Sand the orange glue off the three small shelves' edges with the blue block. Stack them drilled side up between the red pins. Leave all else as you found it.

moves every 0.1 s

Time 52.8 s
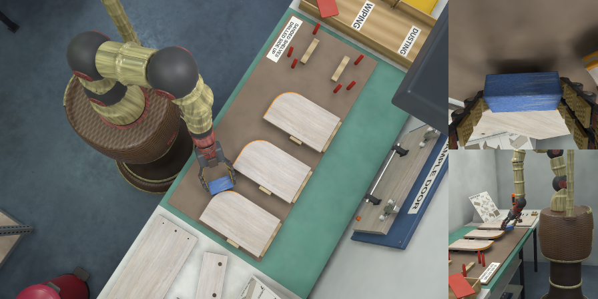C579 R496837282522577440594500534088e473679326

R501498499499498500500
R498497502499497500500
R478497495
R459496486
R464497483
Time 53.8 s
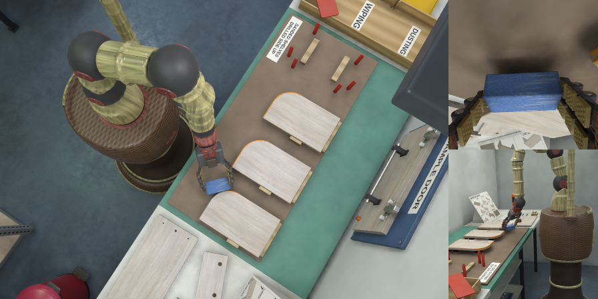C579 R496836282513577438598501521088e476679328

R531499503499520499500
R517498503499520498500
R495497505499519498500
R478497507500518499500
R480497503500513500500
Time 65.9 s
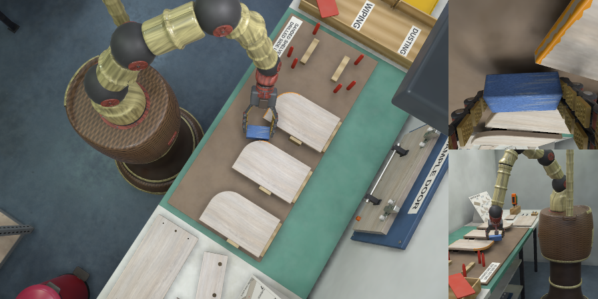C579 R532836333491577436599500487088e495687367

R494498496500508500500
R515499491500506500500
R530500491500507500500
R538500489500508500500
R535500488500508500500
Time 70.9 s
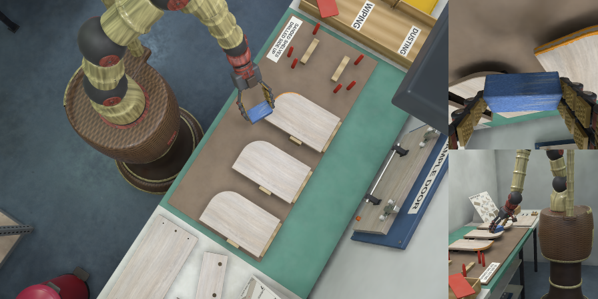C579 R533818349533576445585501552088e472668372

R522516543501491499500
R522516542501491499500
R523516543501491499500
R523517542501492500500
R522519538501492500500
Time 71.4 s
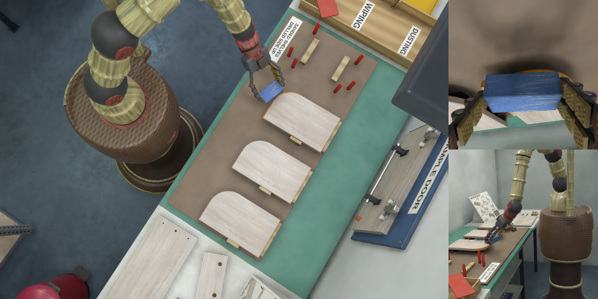C579 R545827371541576450577501564088e479678385

R519520527501493500500
R515521514501495499500
R506517498501495499500
R493508484501492499500
R480499471500489500500
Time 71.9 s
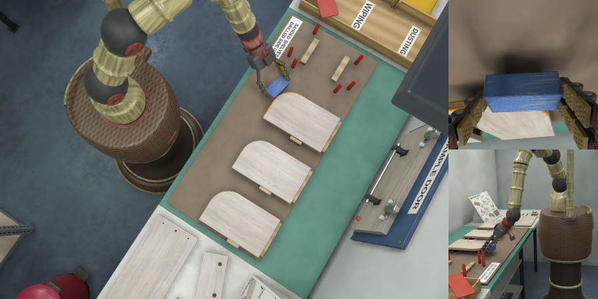C579 R551837377546577455569500572088e484686388

R469497460500487500500
R466498451500488500500
R466499446500490500500
R470499449500494500500
R474499455
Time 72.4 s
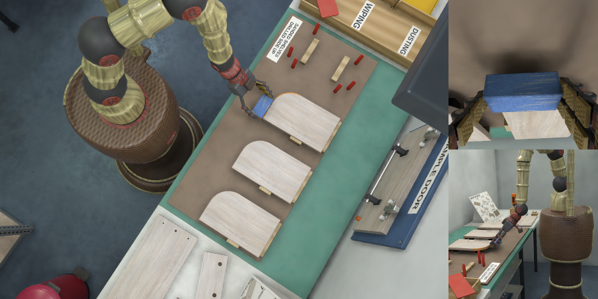C579 R535837355554577467553499584088e477681371

R482499472
R492498494
R505498518499503500500
R517497538499505500500
R527497548499507500500
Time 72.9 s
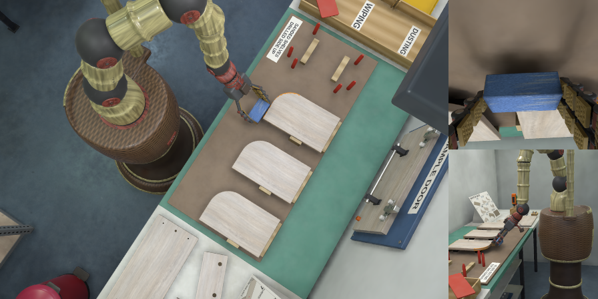C579 R534837356553577464557500582088e477681373

R532497549500509500500
R527497535501508500500
R515497514
R498498487501497499500
R480498465501490499500
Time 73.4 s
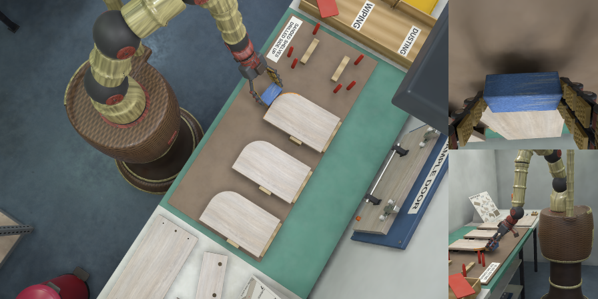C579 R544837369549577460563500577088e481683382

R470498451500488499500
R467499445
R473500456500500499500
R482500477499506500500
R491499500499511500500
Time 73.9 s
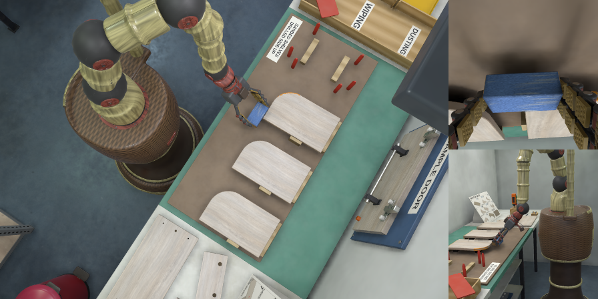C579 R531837349553577465556499583088e477681368

R495498519499517500500
R499498529499520500500
R504497533500521500500
R512497532500520500500
R519497531500520500500
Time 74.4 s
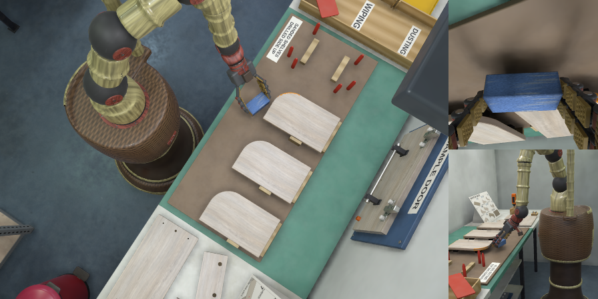C579 R533836363539576448580500560088e480683384

R527498529501521500500
R537498526501521500500
R546499523501516500500
R551500520500508499500
R542500513500503499500
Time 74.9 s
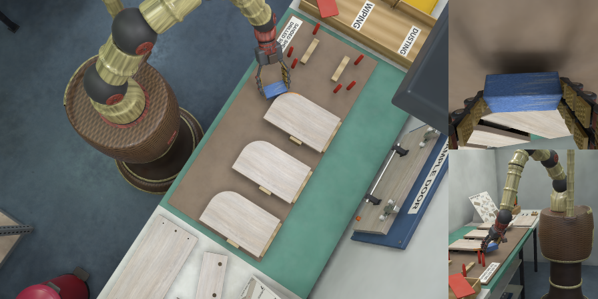C579 R553837377521577440594501535088e491692392

R522499505
hold
hold
R498497500499498499500
R496497502499497499500
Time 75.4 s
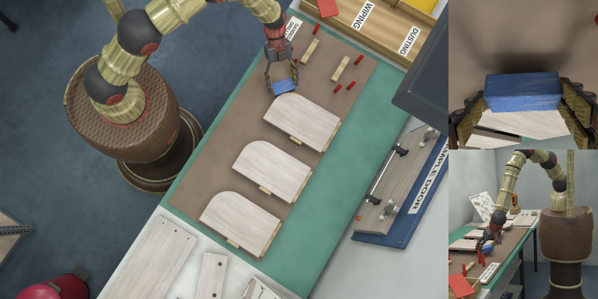C579 R558837379522577440594500534088e493695392

R477497496
R458496486
R465495483
R489497488500502500500
R521500501500508501500
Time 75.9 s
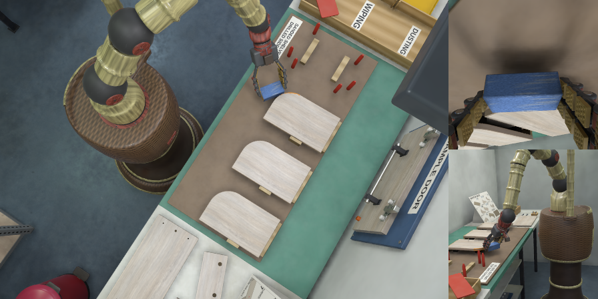C579 R547836374524577440593499536088e489690391

R542501512500514501500
R547501511499519500500
R539501506500520499500
R525498503500520499500
R512496504500519499500
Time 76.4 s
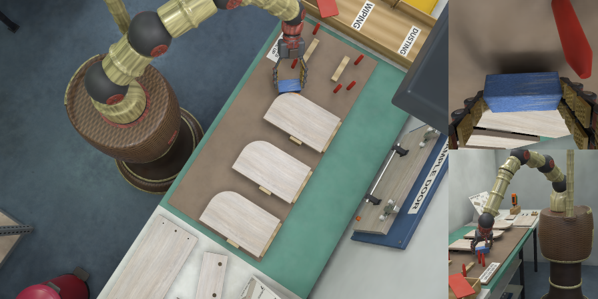C579 R566837380503577436600501506088e500704392

R493496506500519499500
R479497507500518499500
R481497502500513500500
R494498495500508500500
R515499491500506500500
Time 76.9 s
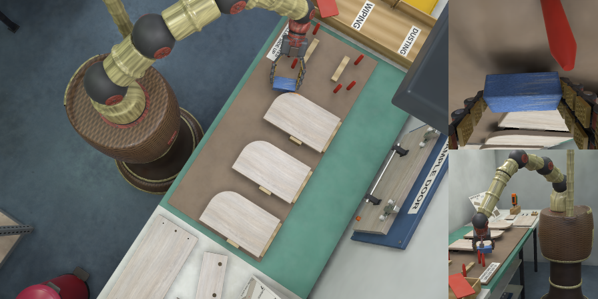C579 R561836381488577437598500480088e503708392

R530500491500506500500
R537501489499508501500
R535500488499509500500
R524499493500507499500
R508497500500504499500
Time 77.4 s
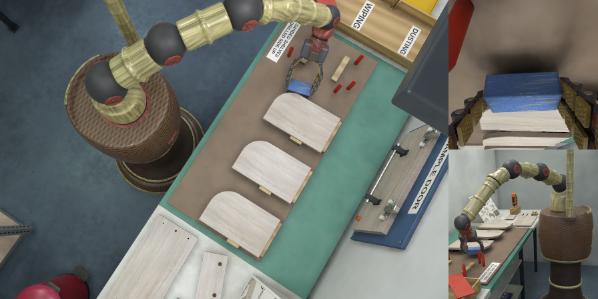C579 R577837377479577439595501467088e512721387

R481496511500502499500
R460495517
R462496509500495500500
R481497495500490501500
R514500486500495501500
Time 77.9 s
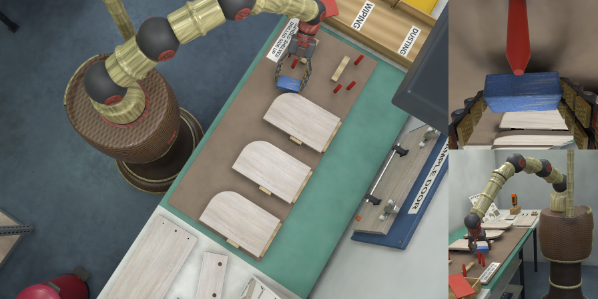C579 R565836381483577438596500473088e506712391

R538501485500504500500
R538502489500509500500
R519501497500508500500
R486496509499504499500
R462493517
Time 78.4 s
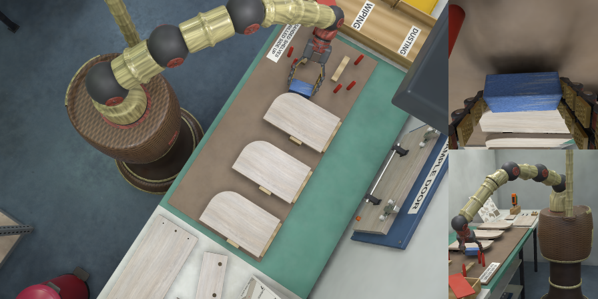C579 R576837379476577440593501464088e511722388

R464494509500496499500
R486497495500493500500
R519501484501498501500
R540502483500506501500
R535501489
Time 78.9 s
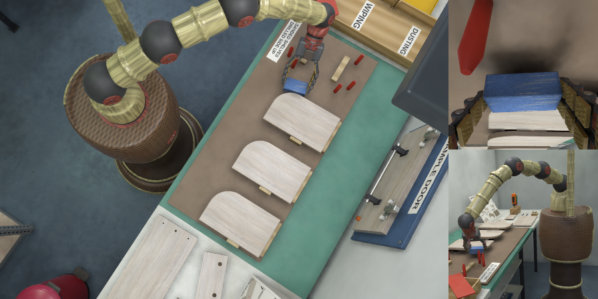C579 R575836378478577440594500466088e511720387

R514497498
R496483505500497499500
R489470507500494499500
R485466506500489499500
R482469505500485500500
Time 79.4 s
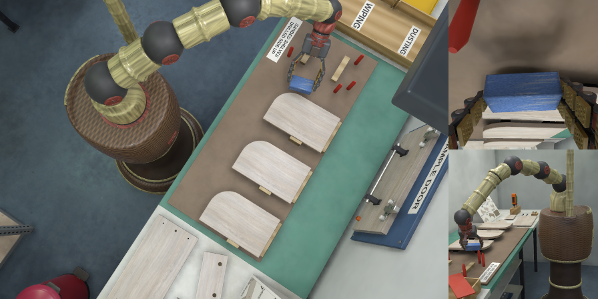C579 R576829379482577438596499472088e508714388

R480474504500483501500
R480478501500482501500
R479482499500482500500
R478483497500482500500
R478484497500482500500
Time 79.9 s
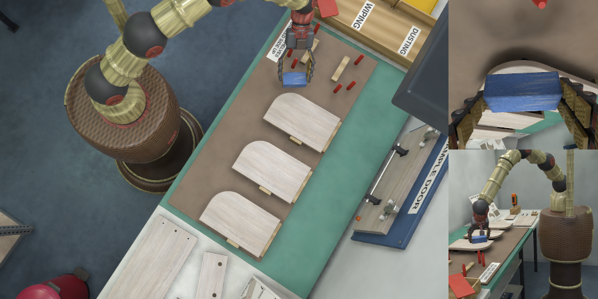C579 R566819380503577436600500504088e495692389

R479484497500482500500
R479485497500482500500
R478485498500482500500
R479486498500484501500
R482487498500486501500
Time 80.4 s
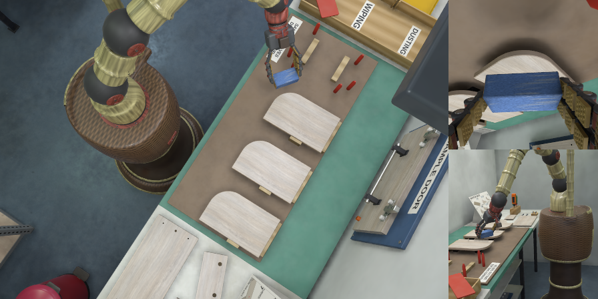C579 R555812379523577440594500535088e481677387

R489491498500492501500
hold
hold
R500499500499500500500
hold
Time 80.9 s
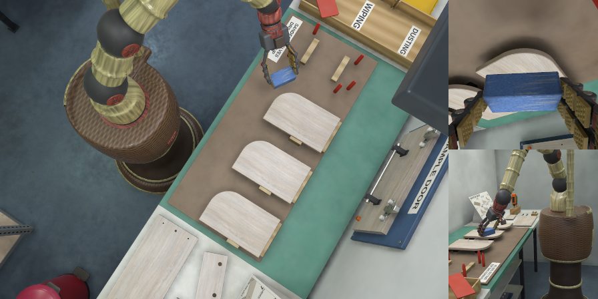C579 R553810378526577442591501542088e478674386

hold
hold
hold
R499498499
R500498499
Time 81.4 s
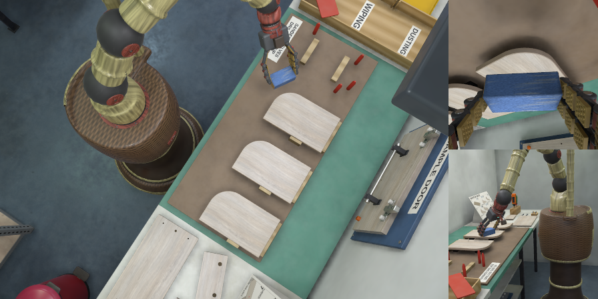C579 R553810378527577442591501542088e478674386

hold
R499498499
R498498499500500499500
hold
R496502503500497500500
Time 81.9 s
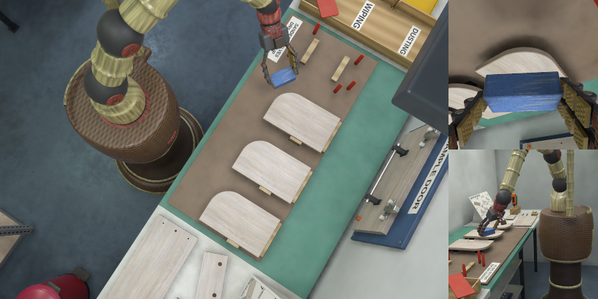C579 R553810378527576442591500542088e478674386

R492509508500491500500
R487518513500484500500
R483524518500478499500
R480527521500475499500
R479529522501475500500
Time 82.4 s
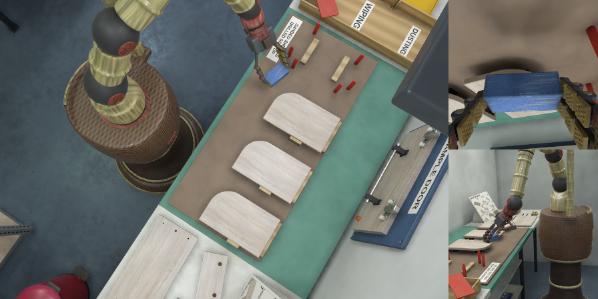C579 R547820385543576451575500566088e474676390

R480529521501476501500
R482530519501479501500
R485531515501484500500
R489532512501491500500
R493528507500496500523
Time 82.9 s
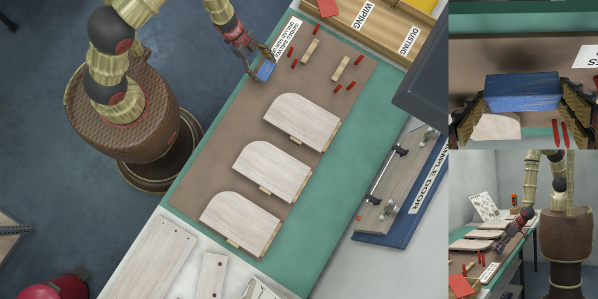C579 R539836394555577468550500586088e474684395

R496520504
R498511501
hold
hold
hold
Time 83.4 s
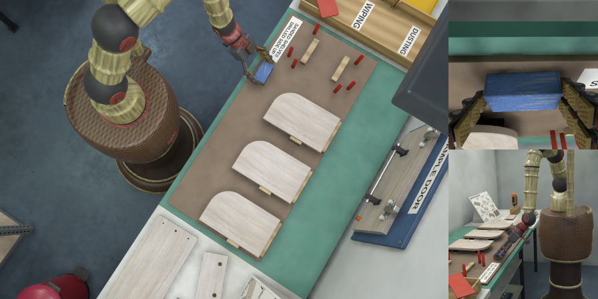C579 R539843395556577468549500587095e476689398

hold
hold
hold
hold
hold
R497487500
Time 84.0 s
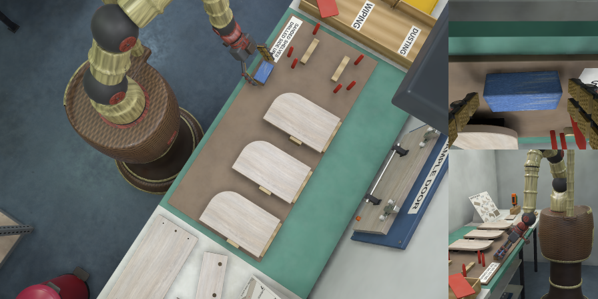C579 R539843395556577468550500587111e476689398

R495475500500500500464
R495463495500499498500
R496460485499499497500
R502461470498498494500
R506467457498497491500
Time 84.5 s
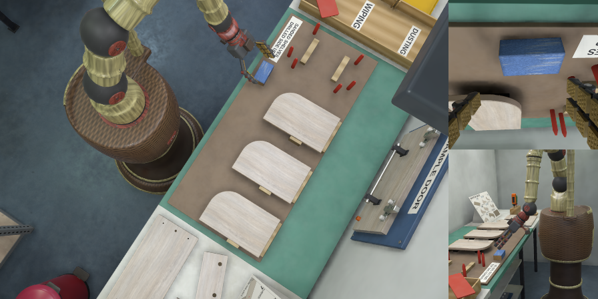C579 R538826390560574469548499588106e468676390

R506473448498496489500
R505476446499496489500
R504479447501496489500
R503484449503496489500
R501489450505497490500
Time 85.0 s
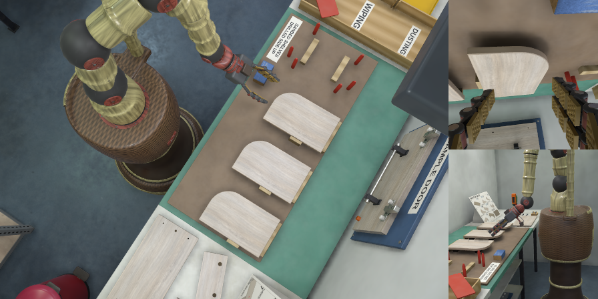C579 R541816364574562475540489591075e464672370

R500494451507498490500
R498498451509500491500
R497501452512501491500
R497502453515502491500
R495504454517502490500
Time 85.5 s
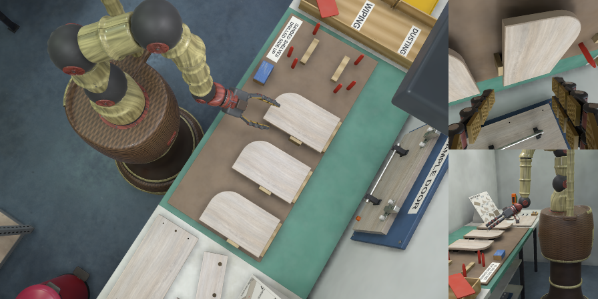C579 R541815339584553486536466587075e464676348

R494504454520503490500
R492504453522503489500
R492500452524503488500
R491499451525503487500
R490494450525502486500
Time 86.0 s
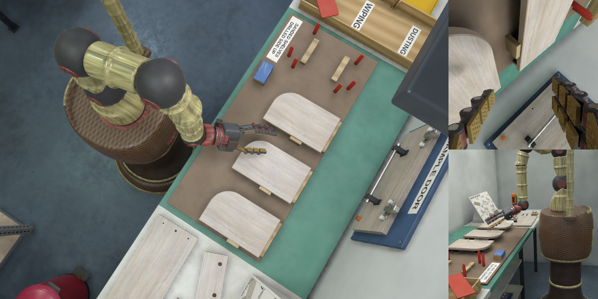C579 R538817315592538500529429564075e465687319

R487492449525501486500
R485489447524499485500
R483487446522496485500
R481487446519493486500
R479487447516490488500
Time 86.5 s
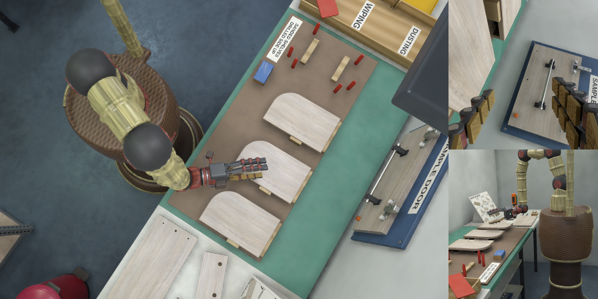C579 R530812288598511515506405529075e455701287

R475490447513486491500
R472492446511483493500
R470497446507479496500
R468502446504476500500
R467507445500474505500
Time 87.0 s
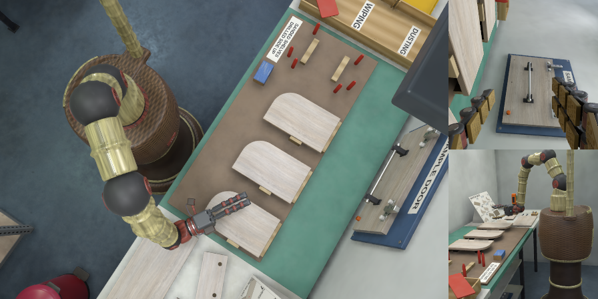C579 R516810260589496546490401511075e442715263

R466510446497474509500
R467513446494475513500
R468515448492477516500
R472519454492481517500
R478522464494486515500
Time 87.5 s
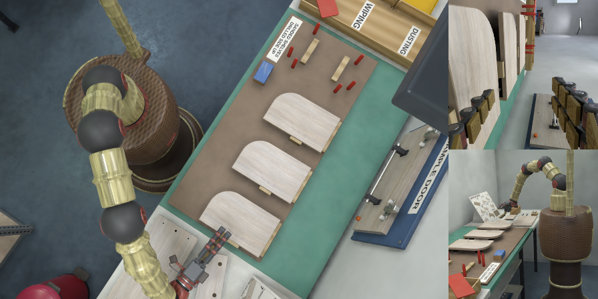C579 R498818233561518577508402517075e437729249

R489529481497491509500
R499534496499495503500
R505533507
R507525509500500499500
R505513506
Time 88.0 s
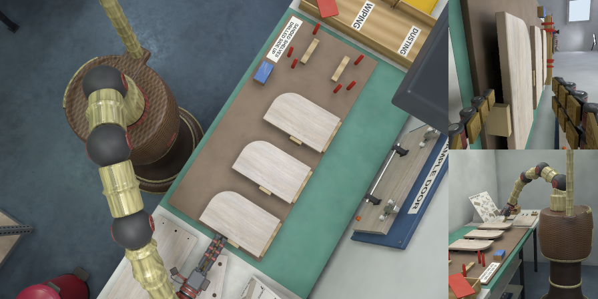C579 R495834228552524582514403519075e439744245

hold
hold
hold
R500498502
R500498502500500500500
R500498502
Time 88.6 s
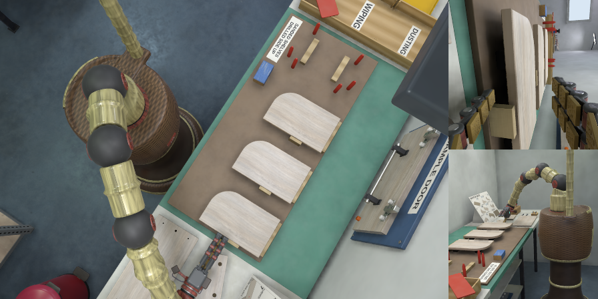C579 R496836229552524582513403519075e440746245

R501498504
hold
hold
hold
R503497506
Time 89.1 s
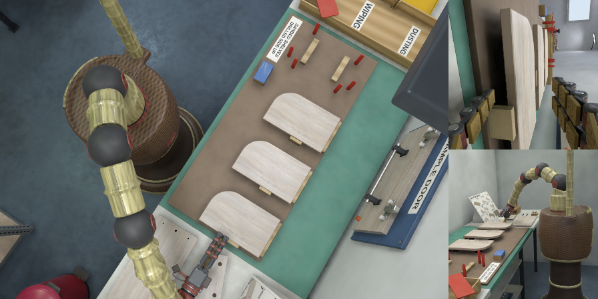C579 R496836230552524582513403519075e440745245

R506496511
R509496515
R508498516
R508498514
R507498512500500500460
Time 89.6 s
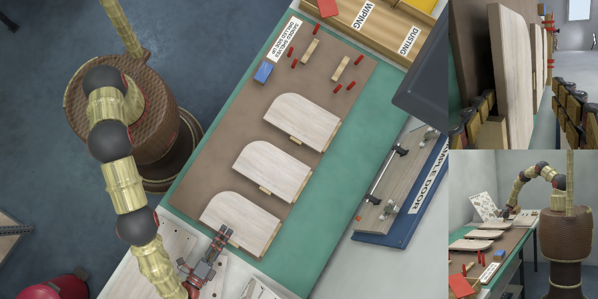C579 R501835236552524582513403519075e443741247

R504497508500500500460
R501496504500500500460
R499496501
R499496501500500500460
R499496501500500500460
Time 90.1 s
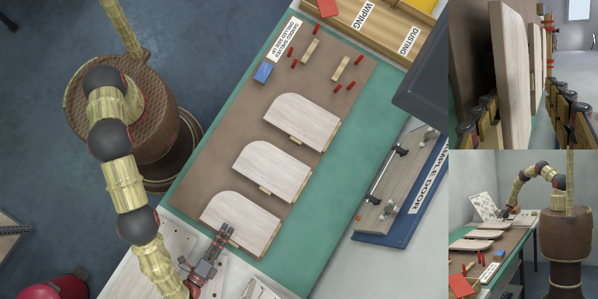C579 R501834237552523582514403519054e443740248

R500495502500500500460
R500495501500500500460
R500495501500500500460
R499496501500500500467
hold
